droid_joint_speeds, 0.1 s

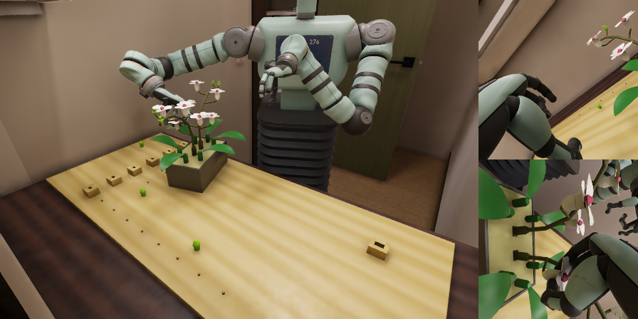R joints 15 73 0 104 142 -91 -77, 430 -347 186, 50 19 -85, -35 94 0, 4, tips 15 26 90, 15 47 91, 6 37 54. L joints 50 -1 -51 126 35 -134 97, 384 -100 257, 44 -20 -88, -84 24 -48, 39, tips 13 -4 96, 13 -75 97, 5 -36 62. Torso joints 274. Base. Camera 1093 -34 474, -85 -17 -49, -19 98 -3

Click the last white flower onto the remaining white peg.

[-0.01, -0.01, -0.01, 0.01, -0.02, 0.02, 0.00, 1.00, 0.006, 0.011, -0.002, 0.000, 0.000, 0.000, 0.000, 0.000, 0.000, 0.01, 0.01, 0.01, -0.01, 0.00, 0.01, 0.00, 0.52, 0.000, 0.000, 0.000, 0.000, 0.000, 0.000, 0.000, 0.000, 0.000, 0.000, 0.000, 0.000, 0.00]
